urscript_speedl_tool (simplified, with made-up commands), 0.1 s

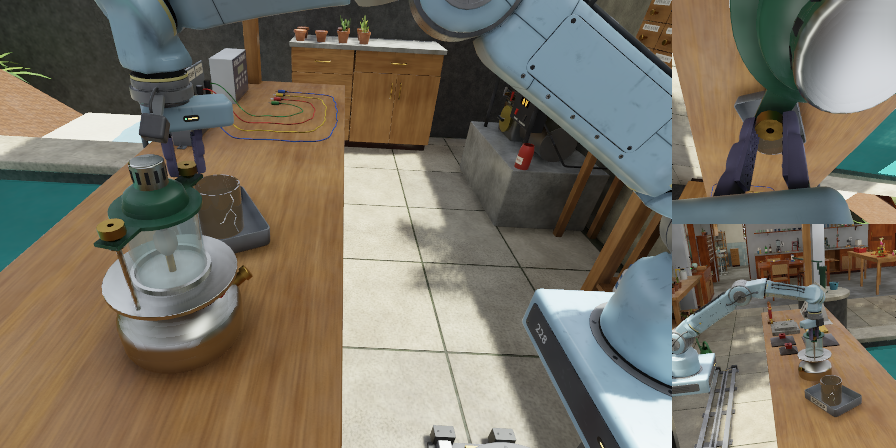R -203 225 470, 0 100 0, -89 0 -45, 23. Base. Camera 460, 3 55 84, 100 -5 0

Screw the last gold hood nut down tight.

speedl(in_tool([-0.022, -0.004, 0.000, -0.03, -0.02, 2.06]), a=5)
rq_move(207)
set_base([0.000, 0.000, 0.00])
